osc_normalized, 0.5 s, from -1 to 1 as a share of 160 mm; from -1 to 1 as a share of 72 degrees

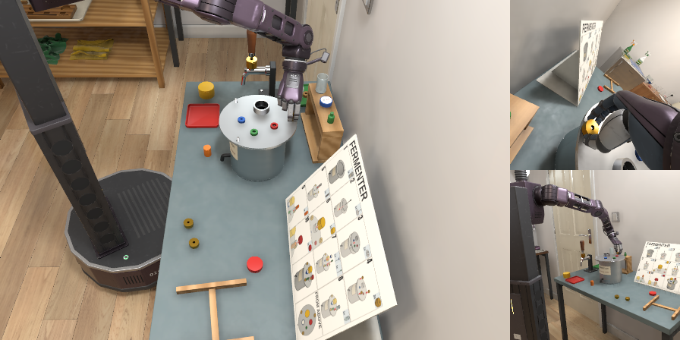R 473 -443 942, 0 0 -100, -64 -77 0, 19, tips 11 23 104, 20 54 106, 5 54 105, -8 36 47, -18 35 43. Base. Camera -65 -1129 1722, 34 55 -76, 86 -51 1

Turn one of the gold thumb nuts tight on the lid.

[0.003, -0.005, -0.005, 0.001, 0.001, 0.242, 0.48, -0.020, -0.115, 0.027, 0.016, 0.081, 0.023, 0.001, 0.052, 0.016, 0.000, 0.000, 0.000, -0.002, 0.006, 0.000, 0.000, 0.000, 0.000]
